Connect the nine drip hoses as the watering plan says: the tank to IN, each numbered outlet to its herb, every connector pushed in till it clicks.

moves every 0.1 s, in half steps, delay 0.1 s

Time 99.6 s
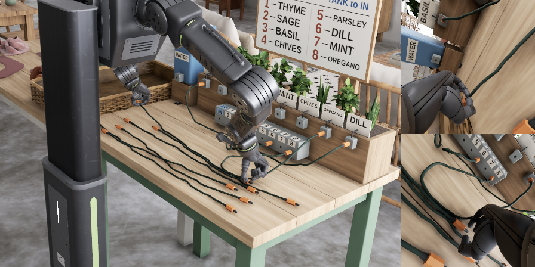C523 R546710635491597480571521568010t514524591i514555592m506536562r492534555l482533550e536614569 L448702769474591531423500436000t515469590i516454591m506462552r491464546l482465542e398604764

R499506502
R499502507500498500500
R500500516503494497500
R501500517509490492500
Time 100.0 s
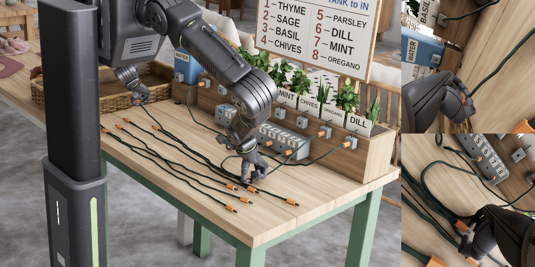C523 R546711636492597479570520568010t514524591i514555592m506536562r492534555l482533550e536616570 L448702769474591531423500436000t515469590i516454591m506462552r491464546l482465542e398604764

R501502517516486484500
R501504514522486480500
R501504511522488480500
R500502506517494486500
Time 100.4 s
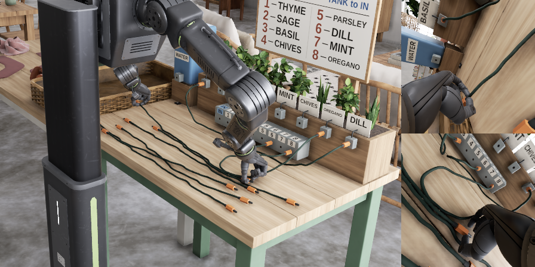C523 R547712639502599489566507575010t514523591i514555592m506536562r492534555l482533550e534618569 L448702769474591531423500436000t515469590i516454591m506462552r491464546l482465542e398604764

hold
hold
hold
hold
Rt500504500i500496500
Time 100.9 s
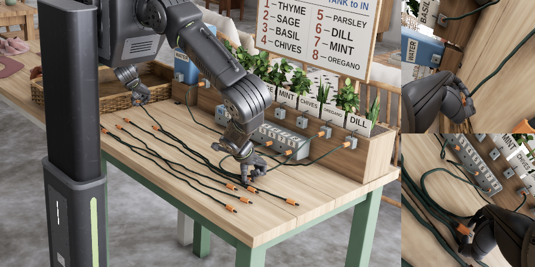C523 R547712640507600495565500576010t514523591i514555592m506536562r492534555l482533550e532619568 L448702769474591531423500436000t515469590i516454591m506462552r491464546l482465542e398604764

Rt501505500i501495500
Ri501495500
Ri500495500
Rt500501499i500497499
Rt501506496i501493496m500500498r500500498l500500498
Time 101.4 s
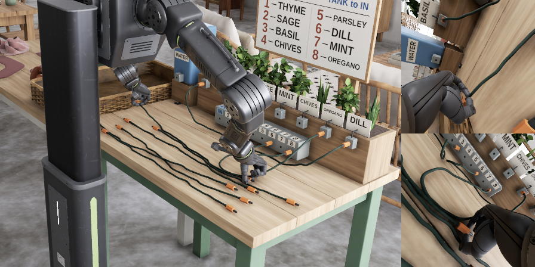C523 R547712640507600495565500576004t514526591i515550592m506536562r492534555l482533550e532619568 L448702769474591531423500436000t515469590i516454591m506462552r491464546l482465542e398604764

Rt501512493i502489493m500500497
Rt501509496i502492496r500500497
R497496500t501505498i501495498m500500497l501500498
R499484502t501503499i501496499r500500498
